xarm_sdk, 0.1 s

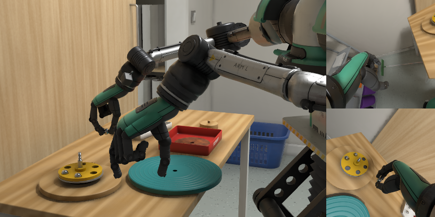R 516 -289 926, -2 -6 -100, 98 -20 -1, 11, tips 16 35 124, 24 60 125, 6 61 125, -10 43 57, -22 41 52. L 422 199 1000, 0 0 -100, -100 0 0, 40, tips 15 -9 124, 15 -85 126, 6 -44 74, -10 -40 66, -21 -39 60. Base. Camera 416 922 1292, -5 -97 -25, -100 5 -1
right.set_servo_cartesian([515.6, -289.4, 926.3, -179.3, 3.7, 78.8])
right.set_gripper_position(100)
right.move_thumb(15.5, 34.5, 124.3)
right.move_index(24.0, 60.4, 125.4)
right.move_middle(6.5, 61.2, 125.1)
right.move_ring(-9.7, 42.7, 56.7)
right.move_little(-21.6, 41.0, 51.6)
left.set_servo_cartesian([422.0, 198.6, 999.7, 180.0, 0.0, -89.9])
left.set_gripper_position(359)
left.move_thumb(14.8, -8.7, 124.0)
left.move_index(15.1, -84.6, 125.6)
left.move_middle(6.4, -43.9, 74.2)
left.move_ring(-9.7, -40.0, 65.9)
left.move_little(-21.5, -39.0, 59.9)
base.move(0.0, 0.0, 0.0)

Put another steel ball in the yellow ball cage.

right.set_servo_cartesian([533.8, -226.9, 921.5, -179.7, 4.0, 84.7])
right.set_gripper_position(0)
right.move_thumb(15.8, 42.3, 121.9)
right.move_index(23.0, 56.9, 124.4)
right.move_middle(6.3, 57.5, 123.7)
right.move_ring(-9.8, 42.9, 56.6)
right.move_little(-21.3, 41.0, 51.5)
left.set_servo_cartesian([422.0, 198.7, 999.5, 180.0, 0.0, -89.9])
left.set_gripper_position(360)
left.move_thumb(14.8, -8.6, 124.0)
left.move_middle(6.4, -43.9, 74.3)
left.move_ring(-9.7, -40.0, 66.0)
left.move_little(-21.5, -39.0, 60.2)
base.move(0.0, 0.1, 0.0)
